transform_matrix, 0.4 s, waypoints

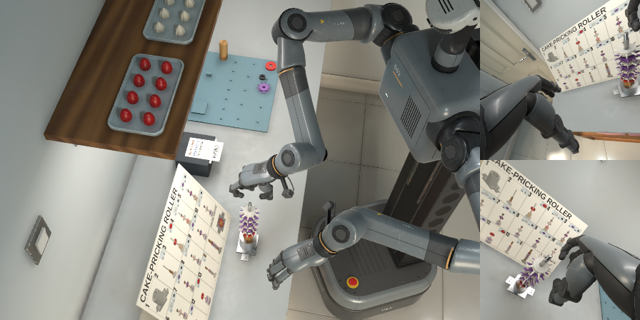R 569 60 1033, 3 4 -100, 88 -48 1, 25, tips 17 18 108, 27 75 109, 6 44 75, -13 40 66. L 530 302 1049, 1 0 -100, -100 0 -1, 96, tips 17 13 122, 29 -106 123, 6 -107 125, -18 -107 121. Base. Camera 841 835 2437, -16 -53 -83, -96 28 1
right matrix: 0.480 0.877 0.030 0.569 0.876 -0.481 0.042 0.060 0.052 0.006 -0.999 1.033; gripper: 0.025; thumb: 0.017 0.018 0.108; index: 0.027 0.075 0.109; middle: 0.006 0.044 0.075; ring: -0.013 0.040 0.066
left matrix: 0.000 -1.000 0.007 0.530 -1.000 0.000 0.002 0.302 -0.002 -0.007 -1.000 1.049; gripper: 0.096; thumb: 0.017 0.013 0.122; index: 0.029 -0.106 0.123; middle: 0.006 -0.107 0.125; ring: -0.018 -0.107 0.121
base: 0.000 0.000 0.000

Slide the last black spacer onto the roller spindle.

right matrix: 0.568 0.823 0.028 0.541 0.822 -0.569 0.038 -0.036 0.047 0.002 -0.999 1.023; gripper: 0.016; thumb: 0.017 0.022 0.108; index: 0.026 0.068 0.108; middle: 0.006 0.044 0.074
left matrix: 0.001 -1.000 0.000 0.530 -1.000 -0.001 0.000 0.301 0.000 0.000 -1.000 1.049
